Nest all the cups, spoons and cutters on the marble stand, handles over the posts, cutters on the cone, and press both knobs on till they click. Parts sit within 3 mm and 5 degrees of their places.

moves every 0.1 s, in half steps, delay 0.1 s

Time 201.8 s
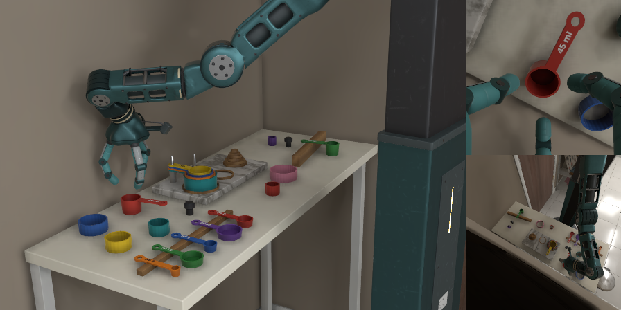C518 R433625595500600500451500413058t500463653i532519652m468519652e490556579

R498494501
hold
hold
hold
R500510500e500510500
R500524500e500524500
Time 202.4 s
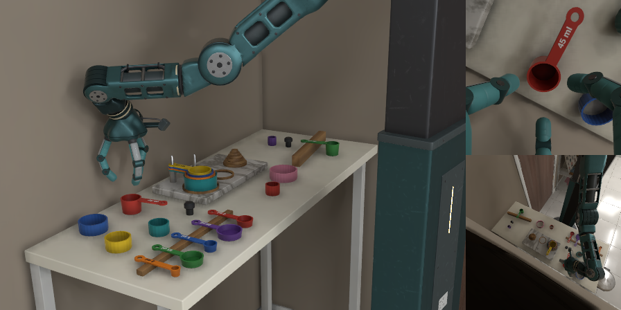C518 R432624596500600500451500413058t500463653i532519652m468519652e489555579

R500532500e500532500
R500528500e500530500
R500514500e500516500
hold
hold
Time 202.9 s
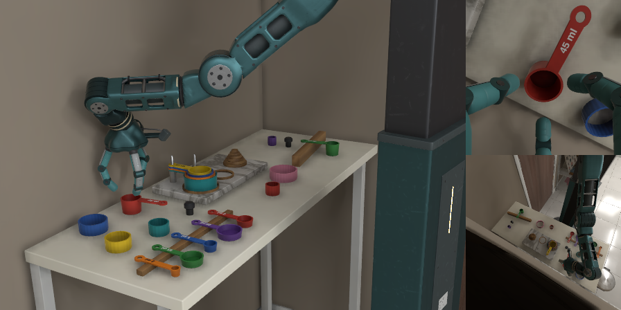C518 R432630596500600500451500413058t500463653i532519652m468519652e489561579

R500500500
hold
R500502500
R500512500
R500526500t500502500i499499500m501499500
R500532500t500504499i496498499m504498499
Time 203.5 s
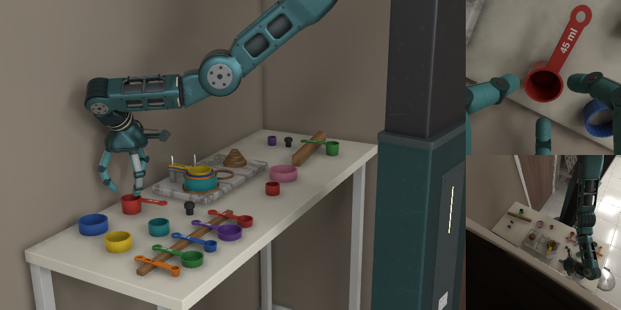C518 R432631596500600500451500413058t500463653i532519652m468519652e488561579

R500532500t500501500i499499500m501499500
R500520500
R500506500
hold
Rt500502500i499499500m501499500
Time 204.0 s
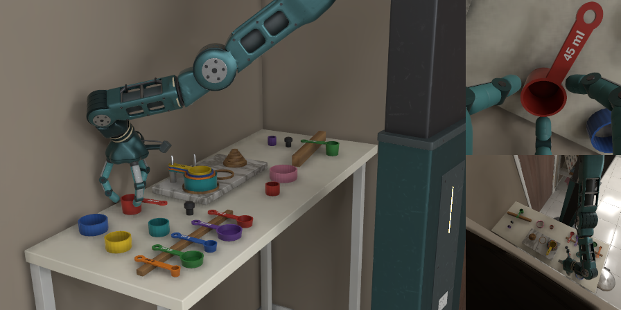C518 R432637595500600500451500413054t500464653i531518652m470518652e486558579

Rt500505500i496498500m504498500
Rt500505500
Rt500505500i496498500m504498500
Rt500502500i499499500m501499500
Rt500505498i495497498m506497498
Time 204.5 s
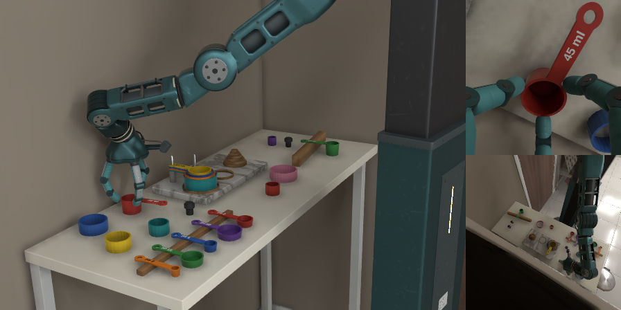C518 R432637595500600500451500413047t500469653i528516652m472516652e486558579

Rt500508497i490494496m510494496
Rt500509497i489494496m511494496
Rt500508497
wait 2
R500496500
R500486500e501488502
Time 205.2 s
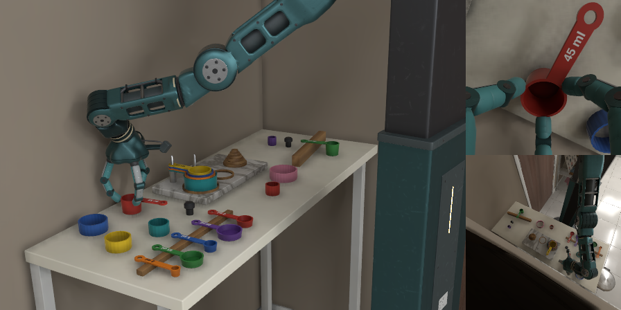C518 R432637595500600500451500413045t500470652i527515652m473516652e486558579

R500472500e500470500
R500456500e503462501
R502446499e507466500
R503448501e506464501
R501454502e501460502
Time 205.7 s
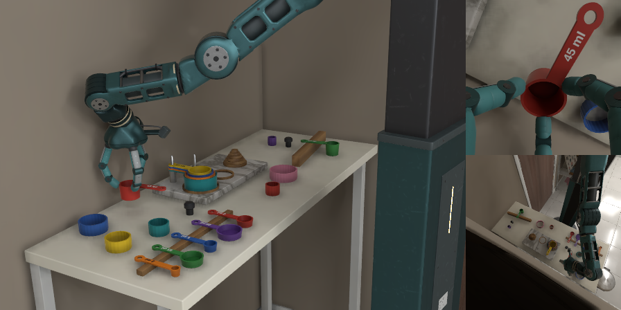C518 R432626595500600500451500413045t500470652i527515652m473516652e487552579

R500462500e498458501
R500464500e498460501
R500462500e500460500
R500462500e500460500
R500466500e498458501
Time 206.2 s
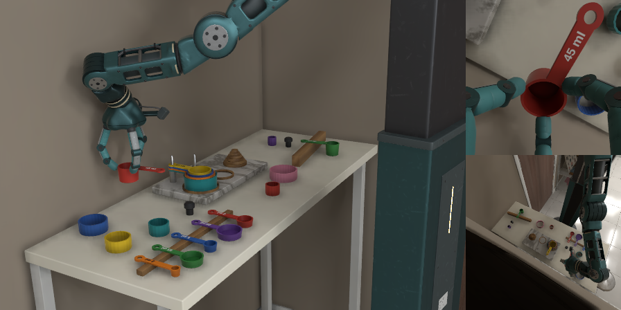C518 R432616595500600500451500413045t500470652i527515652m473516652e487541579

R500478500e494458502
R500492500e496476501
Re500494500
hold
hold
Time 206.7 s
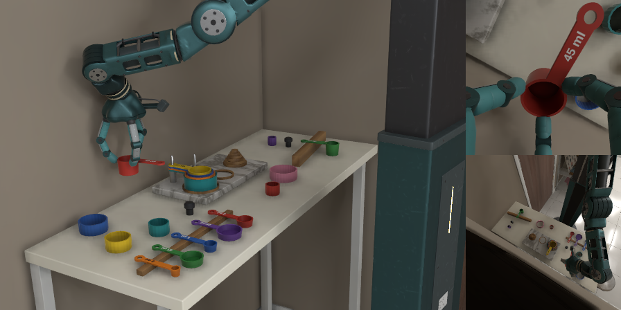C518 R432612595500600500451500413045t500470652i527515652m473516652e486533579

hold
R516500506500506500500
R535502512500516500500
R553504520500536500500
R559502522499550503500
R550504519499542516500
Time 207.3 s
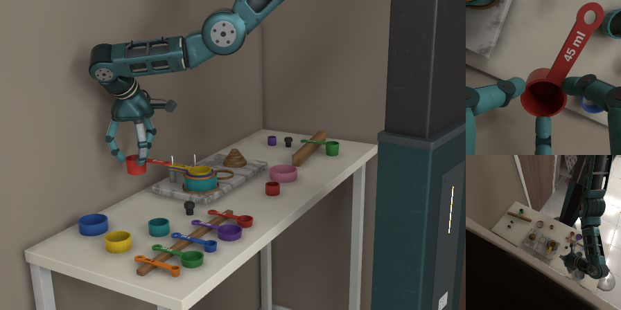C518 R439612598500600500440500420045t500470652i527515652m473516652e493541580

R538504513499524530500
R531502510501516536500
R534500510499524537500
R541502513494542541500
R542504515487558541500
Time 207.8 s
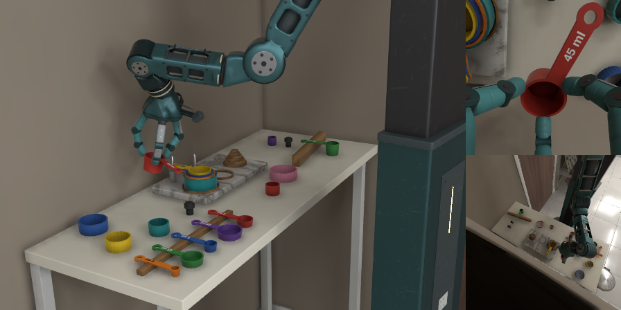C518 R449613602475597502422481440045t500470652i527515652m473516652e515557582

R536504517482566534500
R529504514479568529500
R522502511477568523500
R520502511474570518500
R520502511470572513500i490496497
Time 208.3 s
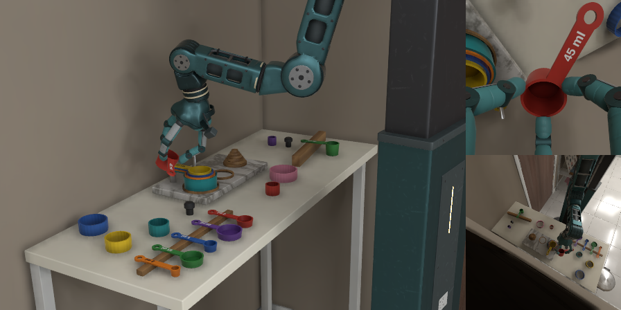C518 R457614605450586512413450497045t500470652i527515652m473516652e534564582

R520502511470572509500
R516500513469570504500
R516502513466570500500
R516502513465570495500
R516502516467570491500
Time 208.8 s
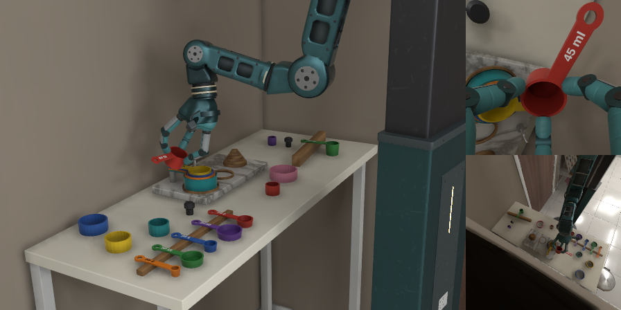C518 R462614609455587520438454564045t500470652i527515652m473516652e538565584

R515500519466568487500
R516500520466566482500
R518502522467566477500i490496497
R517502525468564471500i490496497
R517502525471562469500i490496497
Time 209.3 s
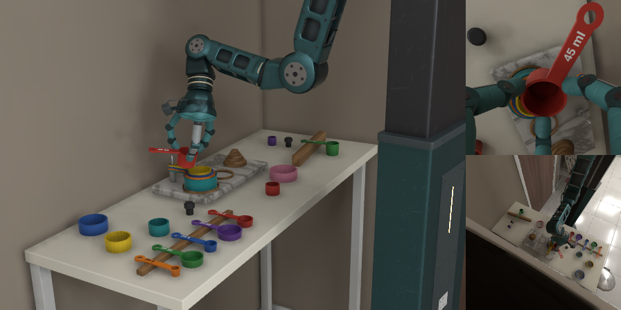C518 R468615613480597512488485598045t500470652i527515652m473516652e533563590

R519504523479566473500i490496497
R519506521488572486500i490496497
R516506516496568498500i490496497
R511508509500556500500i490496497
R507508503500538500500i490496497
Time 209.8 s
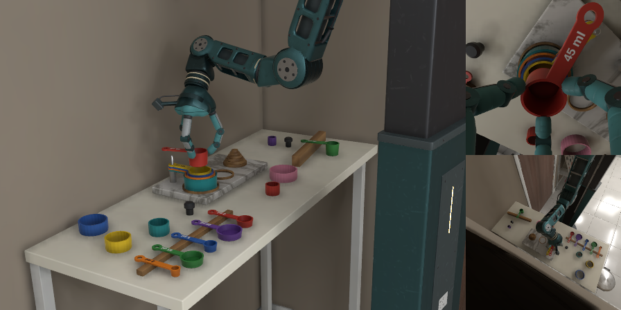C518 R473616619500600500547500588045t500470652i527515652m473516652e533562594

Ri490496497
R498502501503504501500i490496497
Ri490496497
Ri490496497
R502504499i490496497
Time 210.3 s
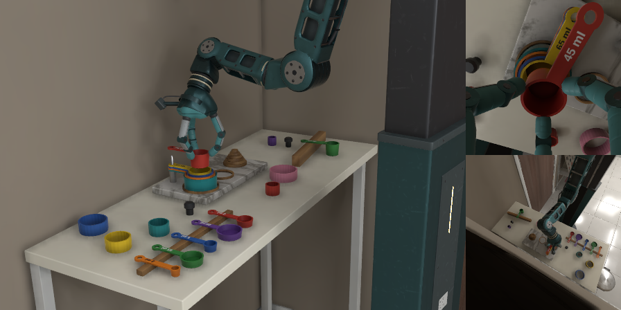C518 R473617619500600500562500579045t500470652i527515652m473516652e536563592

R501514497500502500500i490496497
R498522497i490496497
R499528498i490496497
R500528500i490496497
R500526500i490496497
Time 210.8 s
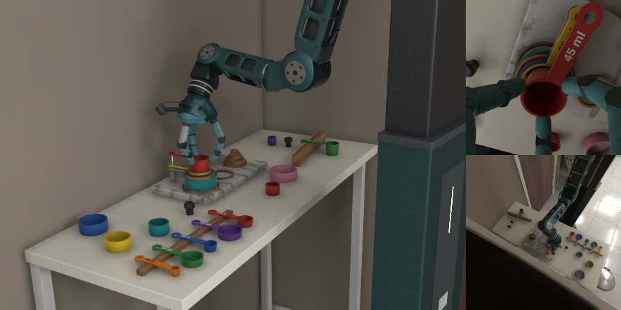C518 R473622619500600500562500578045t500470652i527515652m473516652e536563592

R500520500i490496497
Ri490496497
R500502500i490496497
Ri490496497
Ri490496497
Rt500504499i494498498m506497498
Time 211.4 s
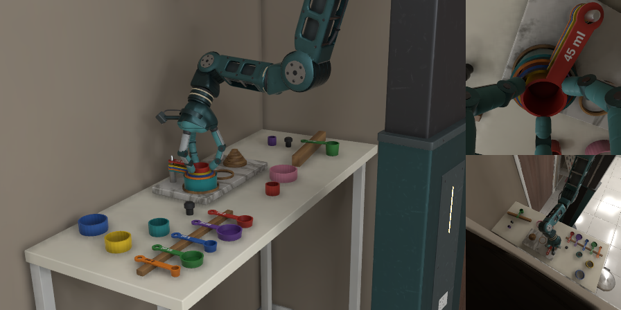C518 R473626619500600500562500578045t500469652i527515652m473516652e536563592

Rt500501500i499500500m501500500
Rt500499500i501500500m499500500
Rt500499500i501501500m499501500
Rt500498500i502501500m498501500
Rt500497500i502501500m498501500
Rt500495500i503502500m497502500
hold
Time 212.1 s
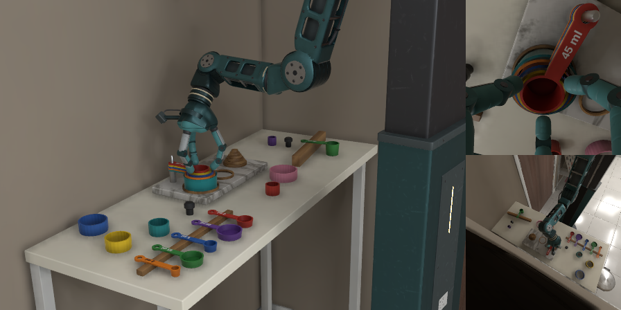C518 R473626619500600500562500578052t500466652i529517652m470517652e536563592

Ri502501500m498501500
Rt500499500i502501500
R501492502499502498500
R504474502499504498500
R520468515500512500500
R552480539500524500500
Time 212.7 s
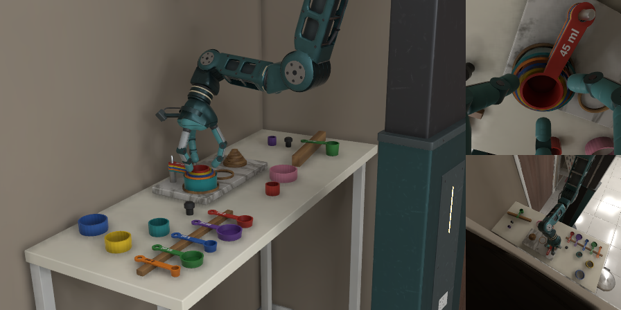C518 R473624619501600500564500577058t500463652i533519652m468519652e536563592

R580494559500538500500t500504500i496498500m503498500
R596500572500552500500t500503499m504498499
R602500577502562499500t500501500i499500500m501500500
R604500579502570499500t500501500i499500500m501500500
R602502577502576499500t500504499i496497499m504498499
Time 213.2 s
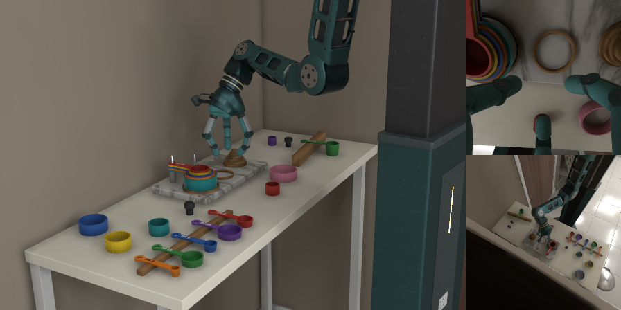C518 R494621635500600499588500547052t500465652i530517652m471517652e546565589

R602502577501580497500t500500501i499500500m500500501
R600500577501580497500t500503499i496497499m504498499
R598500578502580499500t500499501i501501501m499501501
R601500578502582499500
R602500580502582496500
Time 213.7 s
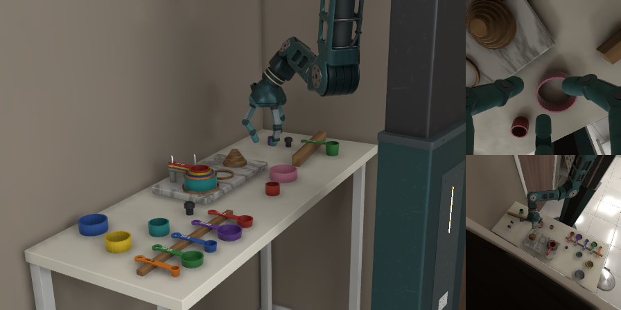C518 R521621655499600499597500476047t500468652i527516652m473516652e552566587

R604500579502580496500
R604500579502576499500
R603500582502570499500
R603500582501564497500
R598506578502556496500
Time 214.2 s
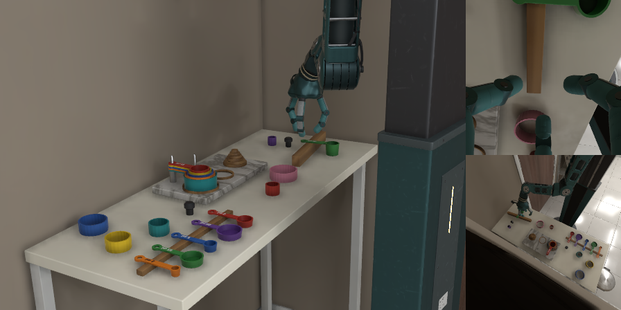C518 R549621676499600499558500418050t500466653i529517653m471517653e555564596

R587518569503542498500
R568530552502528499500
R538538530501514497500
R512536511
hold
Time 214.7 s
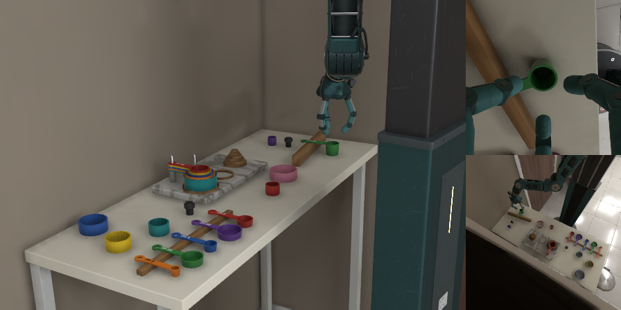C518 R569627691499600499527499404050t500466653i529517653m471517653e561559611

R497504499
hold
hold
R499500503501514502500
R498500501501528502500
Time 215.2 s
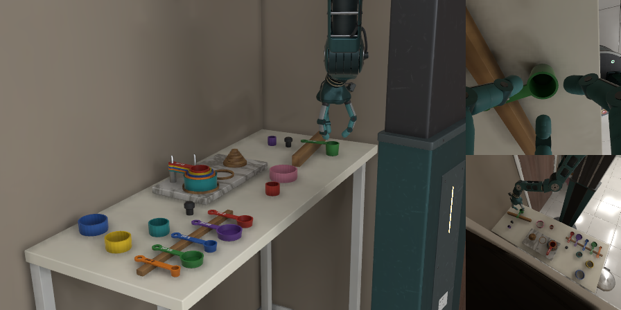C518 R569629692500600500527499404050t500466653i529517653m471517653e561559611

R499500498500536500500
R499500498502534499500
R498500501502520499500
hold
hold
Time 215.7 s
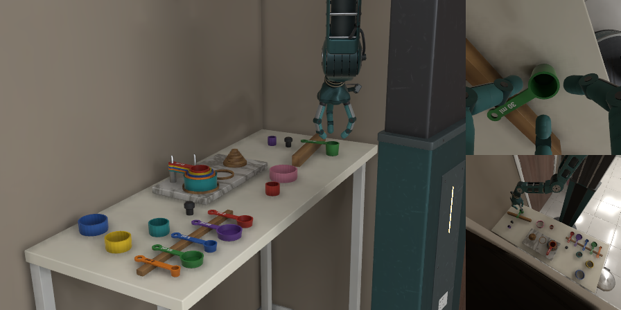C518 R569630692500600501501501400050t500466653i529517653m471517653e559560610

hold
R500492500500486500500
R499484498500468500500
R501478497500450500500
R502476499500436500500
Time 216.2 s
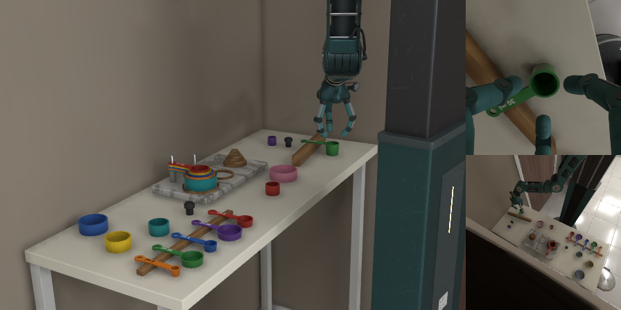C518 R569628692500600500512500401050t500466653i529517653m471517653e559560610

R501476502500428500500
R501476502498424501500
R501478502498424501500
R501480502500426500500
R500480500500426500500
